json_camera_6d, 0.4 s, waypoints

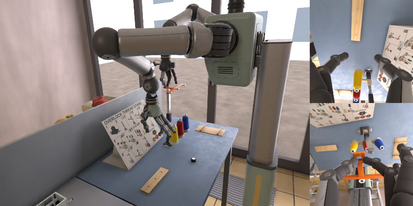R 69 -110 1187, 5 94 33, 55 -30 78, 9, tips 0 -16 143, 23 78 145, 0 11 144, -23 78 145. L -6 139 988, 5 95 32, -85 -13 50, 54, tips 0 37 145, 23 -102 129, 0 -35 147, -23 -103 129. Base. Camera 701, -5 -94 -33
{"right": {"position": [0.069, -0.110, 1.187], "rotation": [-0.833, -0.147, 0.534, 0.552, -0.299, 0.778], "gripper": 0.009, "thumb": [0.000, -0.016, 0.143], "index": [0.023, 0.078, 0.145], "middle": [0.000, 0.011, 0.144], "ring": [-0.023, 0.078, 0.145]}, "left": {"position": [-0.006, 0.139, 0.988], "rotation": [-0.517, 0.300, -0.802, -0.855, -0.127, 0.503], "gripper": 0.054, "thumb": [0.000, 0.037, 0.145], "index": [0.023, -0.102, 0.129], "middle": [0.000, -0.035, 0.147], "ring": [-0.023, -0.103, 0.129]}, "base": [0.000, 0.000, 0.000]}

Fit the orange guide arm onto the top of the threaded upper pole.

{"right": {"position": [0.067, -0.113, 1.188], "rotation": [-0.843, -0.144, 0.518, 0.535, -0.307, 0.787], "gripper": 0.000, "thumb": [0.000, 0.004, 0.133], "index": [0.023, 0.078, 0.145], "middle": [0.000, -0.017, 0.127], "ring": [-0.023, 0.078, 0.145]}, "left": {"position": [-0.006, 0.139, 0.988], "rotation": [-0.517, 0.299, -0.802, -0.855, -0.128, 0.503], "gripper": 0.054, "thumb": [0.000, 0.037, 0.145], "index": [0.023, -0.103, 0.130], "middle": [0.000, -0.035, 0.147], "ring": [-0.023, -0.103, 0.129]}, "base": [0.000, 0.000, 0.000]}
